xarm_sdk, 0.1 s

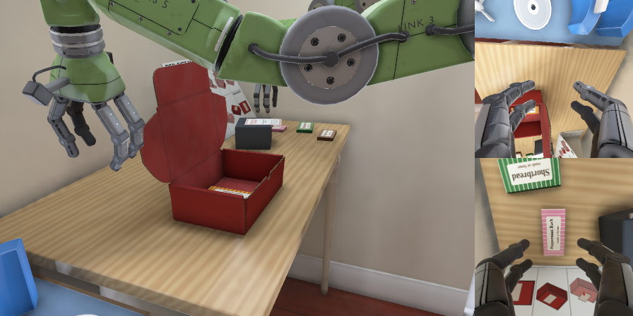R 555 -557 88, 0 0 -100, -4 100 0, 74, tips 19 -45 146, 18 45 146, -18 45 146, -18 -45 146. L 540 264 193, 17 -20 -97, 99 4 16, 60, tips 18 38 147, 18 -38 147, -18 -38 147, -18 38 147. Base. Camera 154 637 357, 38 -86 -35, -92 -39 -3
right.set_servo_cartesian([554.7, -556.8, 88.1, 179.8, 0.0, -177.6])
right.set_gripper_position(500)
right.move_thumb(18.8, -45.3, 146.4)
right.move_index(18.4, 44.8, 146.2)
right.move_middle(-18.4, 45.3, 146.3)
right.move_ring(-18.4, -45.0, 146.2)
left.set_servo_cartesian([539.9, 264.1, 193.4, 170.6, 11.5, 90.4])
left.set_gripper_position(405)
left.move_thumb(18.4, 38.1, 146.8)
left.move_index(18.4, -38.0, 146.7)
left.move_middle(-18.4, -38.3, 147.0)
left.move_ring(-18.4, 37.6, 146.6)
base.move(0.0, 0.0, 0.0)

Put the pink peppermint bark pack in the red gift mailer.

right.set_servo_cartesian([550.2, -557.0, 76.6, 179.8, 0.0, -177.6])
right.set_gripper_position(501)
right.move_thumb(18.8, -45.5, 146.4)
right.move_index(18.4, 45.1, 146.2)
right.move_middle(-18.4, 45.9, 146.2)
right.move_ring(-18.4, -45.3, 146.2)
left.set_servo_cartesian([539.8, 264.2, 193.4, 170.6, 11.6, 90.5])
left.set_gripper_position(408)
left.move_thumb(18.4, 38.2, 146.8)
left.move_index(18.4, -37.6, 146.7)
left.move_middle(-18.4, -38.6, 147.0)
left.move_ring(-18.4, 37.5, 146.3)
base.move(0.1, 0.0, 0.0)
